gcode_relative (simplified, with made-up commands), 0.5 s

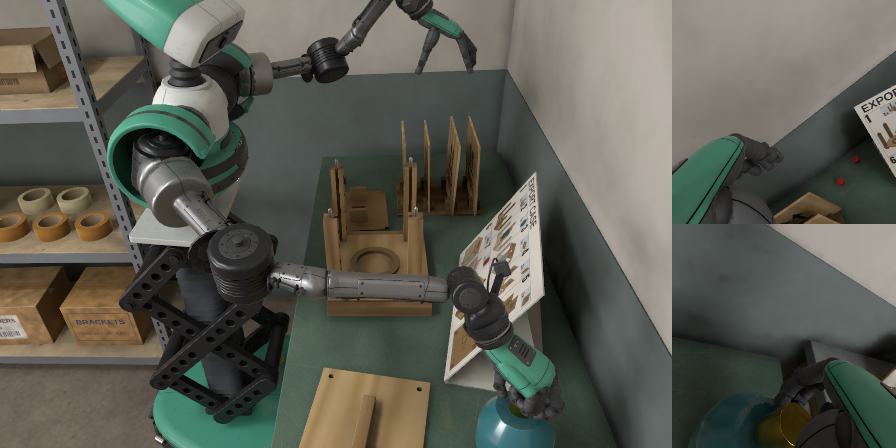R 651 -507 173, -1 1 -100, 86 -50 -1, 44, tips 15 16 124, 24 76 126, 6 75 125, -10 40 66, -21 39 60. L 582 198 460, 0 1 -100, -100 0 0, 96, tips 15 12 123, 21 -106 124, 4 -106 125, -13 -107 122, -28 -104 102. Base. Camera 442 -1067 899, -9 82 -57, 100 7 -6

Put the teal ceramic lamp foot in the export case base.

T1 G91 G1 X0.5 Y-0.2 Z-1.2 A0.0 B0.0 C0.0 S25.9
T1 M100 (thumb) 0.6 10.0 -1.3
T1 M100 (index) -0.3 -10.2 -0.6
T1 M100 (middle) -0.1 -8.7 -0.8
T1 M100 (ring) 0.0 -0.3 -0.9
